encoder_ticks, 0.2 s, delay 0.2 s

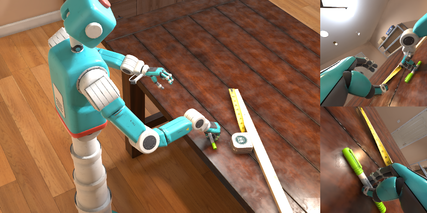R joints 23 22 -10 74 14 -51 16, 424 -234 11, 9 0 -100, 98 -17 9, 10, tips 10 16 82, 13 37 83, 3 35 84, -8 33 81, -18 31 72. L joints 33 39 -59 110 22 -9 34, 345 -27 145, 35 -65 -67, -51 47 -72, 34, tips 10 -9 82, 15 -53 83, 4 -53 83, -6 -26 44, -14 -26 39. Torso joints 496. Camera -323 -1016 1199, 39 60 -70, 85 -53 2
2313,2300,1938,2890,2213,1463,2227,10,10,16,82,13,37,83,3,35,84,-8,33,81,-18,31,72,2425,2487,1376,3299,2294,1944,2436,34,10,-9,82,15,-53,83,4,-53,83,-6,-26,44,-14,-26,39,496

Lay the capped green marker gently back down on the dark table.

2315,2299,1938,2887,2214,1463,2226,27,10,12,81,13,48,82,3,49,83,-8,50,81,-19,48,73,2425,2487,1376,3299,2294,1944,2436,34,10,-9,82,16,-54,83,4,-52,83,-6,-26,44,-14,-26,39,496
